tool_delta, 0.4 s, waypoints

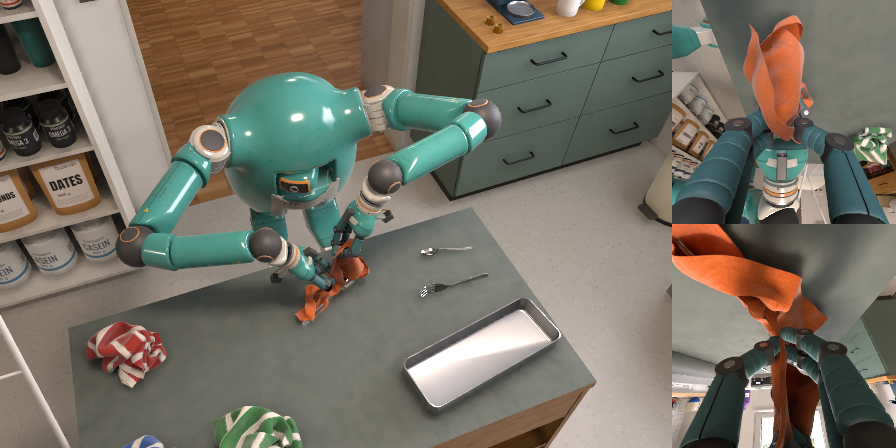R -27 1181 853, 56 80 21, -32 -3 95, 0, tips 0 -9 147, 12 4 148, -12 4 146. L 4 1089 862, -39 91 -11, 32 2 -95, 0, tips 0 7 145, 12 0 146, -12 -2 148. Base. Camera 2101, -1 76 66, 100 1 0

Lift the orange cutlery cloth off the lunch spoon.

R485503485501497499500t500537474i500473482m500475485 L496498480498498501500t500469479i500524484m500528481
